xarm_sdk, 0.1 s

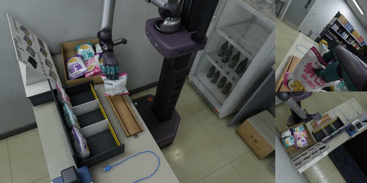R 402 106 1050, 7 45 -89, 13 88 46, 5, tips 15 36 124, 21 56 125, 4 56 125, -13 52 122, -28 54 110. Base. Camera 683 838 1896, -32 -55 -77, -90 42 8
arm.set_servo_cartesian([402.3, 105.6, 1050.5, 152.6, 0.2, 171.4])
arm.set_gripper_position(43)
arm.move_thumb(15.4, 36.0, 124.0)
arm.move_index(20.9, 55.8, 125.1)
arm.move_middle(4.1, 56.0, 124.9)
arm.move_ring(-12.6, 52.4, 121.8)
arm.move_little(-27.8, 53.8, 109.7)
base.move(0.0, 0.0, 0.0)

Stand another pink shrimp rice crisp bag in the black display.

arm.set_servo_cartesian([431.0, 88.0, 1068.4, 152.6, 0.6, 160.1])
arm.set_gripper_position(0)
arm.move_thumb(15.4, 41.1, 122.6)
arm.move_index(20.7, 52.7, 124.1)
arm.move_middle(4.1, 55.6, 124.8)
arm.move_ring(-12.5, 51.5, 121.5)
arm.move_little(-27.7, 53.4, 109.6)
